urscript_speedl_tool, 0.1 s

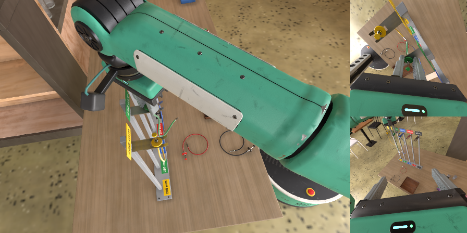R 260 161 779, -59 52 -62, -72 1 69, 110. L -88 365 238, 2 100 2, -80 1 60, 21. Camera 829, -7 87 49, 100 8 0

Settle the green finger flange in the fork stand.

speedl(in_tool([0.000, 0.000, 0.000, 0.00, 0.00, 0.00]), a=5) # right
rq_move(0) # right
speedl(in_tool([0.005, 0.008, 0.002, 0.00, 0.00, 0.00]), a=5) # left
rq_move(212) # left
